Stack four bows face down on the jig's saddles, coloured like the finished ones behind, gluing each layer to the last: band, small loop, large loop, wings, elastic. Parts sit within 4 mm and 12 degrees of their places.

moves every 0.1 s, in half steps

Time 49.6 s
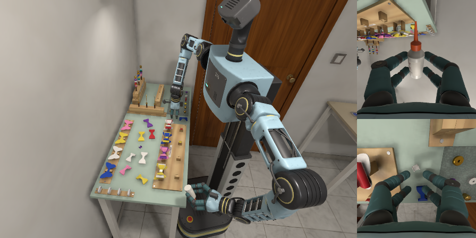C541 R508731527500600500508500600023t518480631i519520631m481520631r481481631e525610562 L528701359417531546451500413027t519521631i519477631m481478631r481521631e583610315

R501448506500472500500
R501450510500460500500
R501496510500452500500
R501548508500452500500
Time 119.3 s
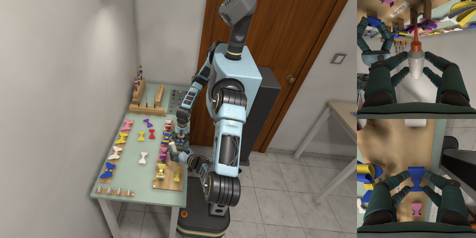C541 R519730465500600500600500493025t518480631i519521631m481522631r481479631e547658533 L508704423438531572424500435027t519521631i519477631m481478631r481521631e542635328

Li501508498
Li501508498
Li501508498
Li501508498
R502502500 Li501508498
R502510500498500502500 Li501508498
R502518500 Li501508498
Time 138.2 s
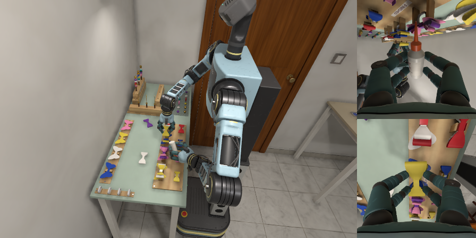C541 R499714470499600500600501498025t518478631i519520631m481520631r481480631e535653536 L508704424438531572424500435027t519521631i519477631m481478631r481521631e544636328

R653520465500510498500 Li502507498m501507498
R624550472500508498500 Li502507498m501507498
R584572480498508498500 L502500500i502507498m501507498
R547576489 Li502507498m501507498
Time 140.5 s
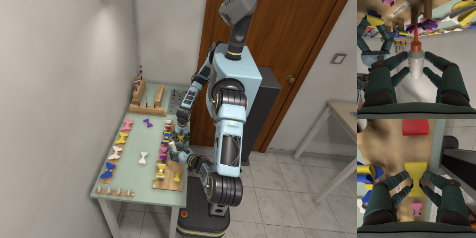C541 R519729465500600500600500492025t518478631i519520631m481520631r481480631e547658534 L508704424438531572424500435027t519521631i519477631m481478631r481521631e544636328

R502522502500502500500 Li502507498m501507498
R500516502 Li502507498m501507498
Li502507498m501507498
Li502507498m501507498
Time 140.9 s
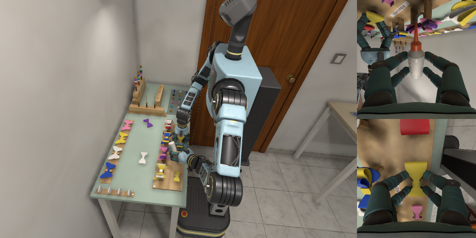C541 R519732465500600500600500491025t519478630i519520631m481520631r481480630e547658533 L508704424438531572424500435027t519521631i519477631m481478631r481521631e544636328

Li502507498m501507498
Li502507498m501507498
Li502507498m501507498
R502500502 Li502507498m501507498
Li502507498m501507498
Li502507498m501507498
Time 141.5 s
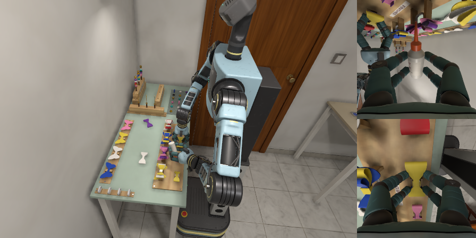C541 R519732465500600500600500491025t518478630i519520631m481520631r481480630e547658534 L508704424438531572424500435027t519521631i519477631m481478631r481521631e544636328

Li502507498m501507498
Li502507498m501507498
Li502507498m501507498
Li502507498m501507498
Li502507498m501507498
Rt500502500i501497499m501497499r501503500 Li502507498m501507498
Rt500501500i500499500m500499500r500501500 Li502507498m501507498
Rt500499500i500501500m500501500r500499500 Li502507498m501507498
Rt500497500i500503500m500503500r500497500 Li502507498m501507498
R500500500t500496500i500504500m500504500r500496500 Li502507498m501507498
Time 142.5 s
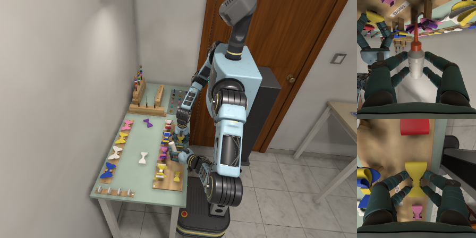C541 R519732465500600500600500491028t518477631i519522631m481522631r481479631e547658534 L508704424438531572424500435027t519521631i519477631m481478631r481521631e544636328

Li502507498m501507498
Ri500503500m500503500r500497500 Li502507498m501507498
Ri500503500 Li502507498m501507498
R502496502i500502500m500502500r500498500 Li502507498m501507498
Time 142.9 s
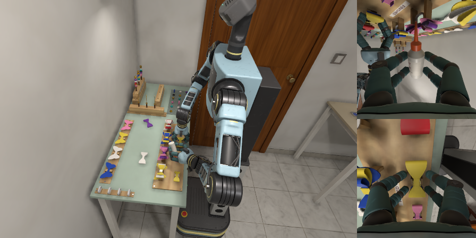C541 R519732465500600500600500491035t518474631i519526631m481525631r481475631e547658533 L508704424438531572424500435027t519521631i519477631m481478631r481521631e544636328

R502484502 Li502507498m501507498
R502466502500498500500 Li502507498m501507498
R498438504500490500500 Li502507498m501507498
R487420513500482500500 L504498504i502507498m501507498
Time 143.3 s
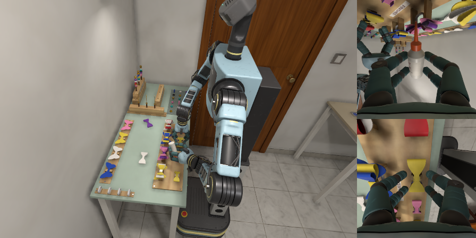C541 R519725465500600500600500494036t518474631i519526631m481526631r481474631e546657535 L508704424438531572424500435027t519521631i519477631m481478631r481521631e544636328

R454424541500476500500 L508498519500502500500i502507498m501507498
R418442572500472500500t500499500 L517498542500506500500i502507498m501507498
R390466597500470500500 L527496577500510500500i502507498m501507498
R375484609500470500500 L538494606500514500500i502507498m501507498
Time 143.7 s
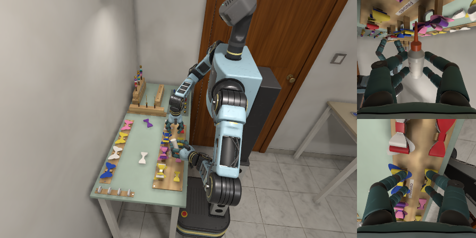C541 R506717476500600500600500509037t518473631i519526631m481526631r481474631e541651542 L511704431440531574422500437027t519521631i519477631m481478631r481521631e544639330

R372494613500470500500 L547492632500518500500i502507498m501507498
R370496613500470500500 L553492647500520500500i502507498m501507498
R372496613500470502500 L556490655500522500500i502507498m501507498
R372496613500470502500 L556490657500522500500i502507498m501507498e509576594
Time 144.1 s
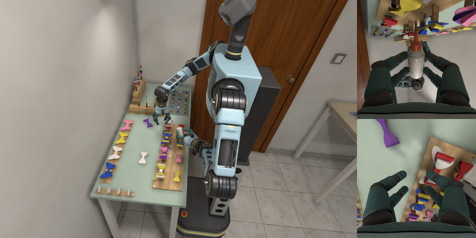C541 R484716495501600500597499526037t518473631i519526631m481526631r481474631e536643548 L519703455449531580416500446027t519521631i519477631m481478631r481521631e547651341

R372500613500472502500 L556490657500522500500i502507498m501507498e504570602
R375508609500472502500 L556490655500522500500i502507498m501507498e500562609
R397536590500470502500 L555490649500522500500i502507498m501507498e498552611
R425566565500470502500 L552492637500520500500i502507498m501507498e496542607
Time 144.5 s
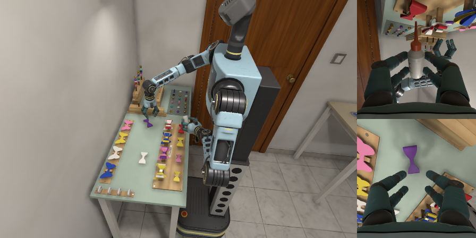C541 R465719512501600499591499541037t518473631i519526631m481526631r481474631e529639547 L527702480458530586410500456027t519521631i519477631m481478631r481521631e548662358

R460576537502476502500 L542494608498516500500i502507498m501507498
R484570516 L531496577498512500500i502507498m501507498
R498546504 L519496542i502507498m501507498
L510498519i502507498m501507498
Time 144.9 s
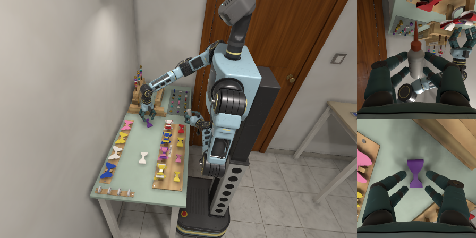C541 R461729515501600500587499549037t518473631i519526631m481526631r481474631e525642541 L532701493463531588408500461027t519521631i519477631m481478631r481521631e547666370

R504508496500498502500 L504500504500502500500i502507498m501507498
Li502507498m501507498
Li502507498m501507498
Li502507498m501507498
Li502507498m501507498
Li502507498m501507498
R502498496 L502498496i502507498m501507498
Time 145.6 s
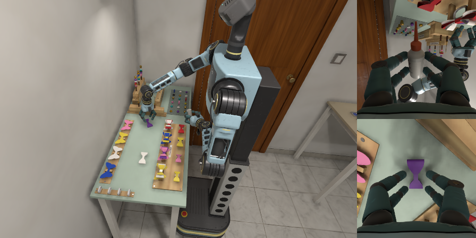C541 R461731515500600500587500549037t518473631i519526631m481526631r481474631e525643541 L532701494464531588408500462027t519521631i519477631m481478631r481521631e547666371

Li502507498m501507498
Li502507498m501507498
L502500498i502507498m501507498
Li502507498m501507498
Li502507498m501507498
Li502507498m501507498
R502508498 Li502507498m501507498
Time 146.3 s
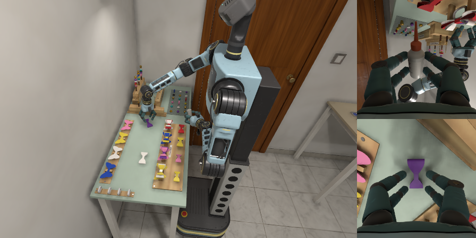C541 R461731515500600500587500549037t518473631i519526631m481526631r481474631e525643541 L532701493464531588408500462027t519521631i519477631m481478631r481521631e547666371

R501526494 Li502507498m501507498
R503542492 Li502507498m501507498
R503546494 Li502507498m501507498
R502536496 Li502507498m501507498
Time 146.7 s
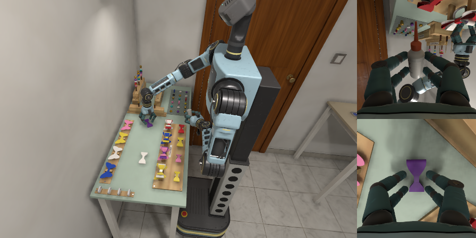C541 R461736514500600500587500549037t518473631i519526631m481526631r481474631e524644537 L532701493464531588408500462027t519521631i519477631m481478631r481521631e547666371

R502520498 Li502507498m501507498
R502508500 Li502507498m501507498
Li502507498m501507498
Li502507498m501507498
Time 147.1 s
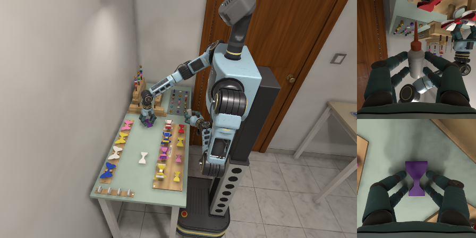C541 R461739514500600500587500549037t518473631i519526631m481526631r481474631e524645536 L532701493464531588408500462027t519521631i519477631m481478631r481521631e547666371

Li502507498m501507498
Rt500504500i500495500m500495500r500505500 Li502507498m501507498
Li502507498m501507498
Rt500504500i500495500 Li502507498m501507498
Rt500504500i500495500m500495500r500504500 Li502507498m501507498
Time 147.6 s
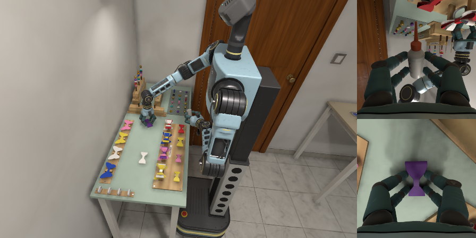C541 R461739514500600500587500549028t518477631i519522631m481522631r481478631e524645536 L532701493464531588408500462027t519521631i519477631m481478631r481521631e547666371

Rt500504500i500495500m500495500r500504500 Li502507498m501507498
Rt500504500r500504500 Li502507498m501507498
Rt500502500i500496499m500496499r500504499 Li502507498m501507498
Rt500502499i500495498m500496498r500505498 Li502507498m501507498
R502496498 Li502507498m501507498
R502484498 Li502507498m501507498
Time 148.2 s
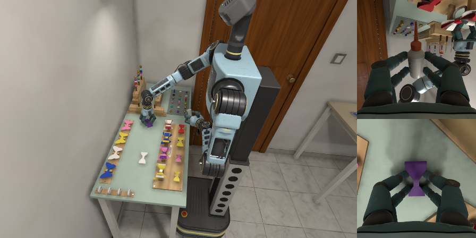C541 R461739514500600500587500549025t518479631i519520631m481520631r481480631e524645536 L532701493464531588408500462027t519521631i519477631m481478631r481521631e547666371

R502468498i500496499r500504499 Li502507498m501507498
R502446500 Li502507498m501507498
R502428500 Li502507498m501507498
R502408500 Li502507498m501507498
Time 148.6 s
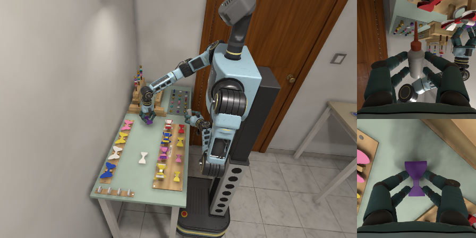C541 R461732514500600500587500549025t518479631i519520631m481520631r481479631e525643540 L532701493464531588408500462027t519521631i519477631m481478631r481521631e547666371

R502396498 Li502507498m501507498
R502406498 Li502507499m501507499
R502426498 Li502507499m501507499
R502456498 Li502507498m501507498
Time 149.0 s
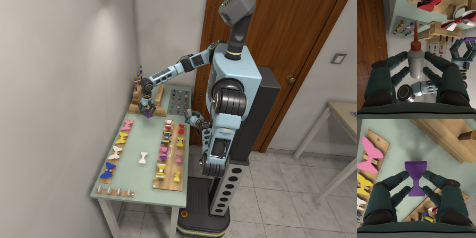C541 R461716514500600500587500549025t518479631i519520631m481520631r481479631e527638547 L532701493464531588408500462027t519521631i519477631m481478631r481521631e547666371

R502476498 Li502507498m501507498
Li502507498m501507498
Li502507498m501507498
Li502507498m501507498
Li502507498m501507498
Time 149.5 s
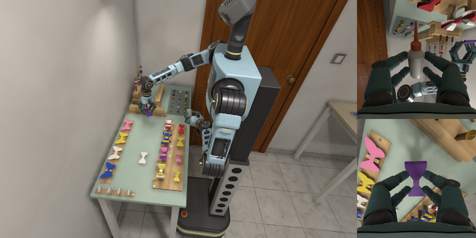C541 R461714514500600500587500549025t518479631i519520631m481520631r481479631e527637547 L532701493464531588408500462027t519521631i519477631m481478631r481521631e547666371

Li502507498m501507498 B500500502
Li502507498m501507498 B500500509
Li502507498m501507498 B500500518
Li502507498m501507498 B500500529
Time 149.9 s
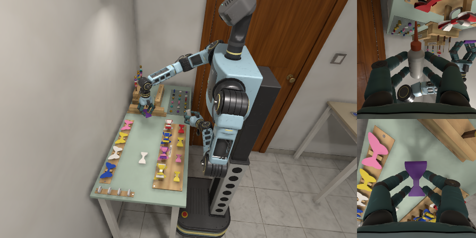C541 R459714510500600500585500552025t518479631i519520631m481520631r481479631e524637546 L531701492461531587409500459027t519521631i519477631m481478631r481521631e549666370

Li502507498m501507498 B500500538
Li502507498m501507498 B500500547
Li502507498m501507498 B500500554
Li502507498m501507498 B500500562
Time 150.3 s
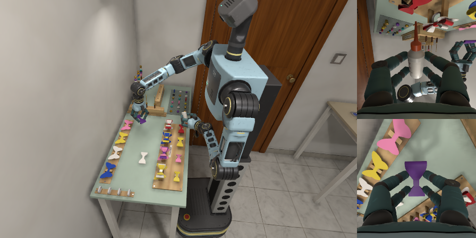C541 R451714495500600500578500563025t518479631i519520631m481520631r481479631e511637538 L525701486450531581415500448027t519521631i519477631m481478631r481521631e559666367

Li502507498m501507498 B500500568
Li502507498m501507498 B500500573
Li502507498m501507498 B500500577
Li502507498m501507498 B500500580
